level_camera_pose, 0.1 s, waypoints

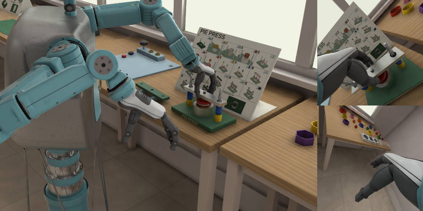R -17 488 795, 0 100 0, 99 0 -14, 96, tips 15 -12 123, 21 106 124, 4 106 125. L 184 603 1338, 3 100 2, -79 4 -61, 47, tips 15 -16 125, 24 -77 126, 7 -78 126. Base. Camera 710, 1 44 90, 100 -1 0
R496622449500600500599500486096t500500500i500500500m500500500 L546651584503600502421504439047t500500500i500500500m500500500 B500500500

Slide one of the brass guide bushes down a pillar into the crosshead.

R496622449500600500599500487096 L546646584503600502420504440048t500501500
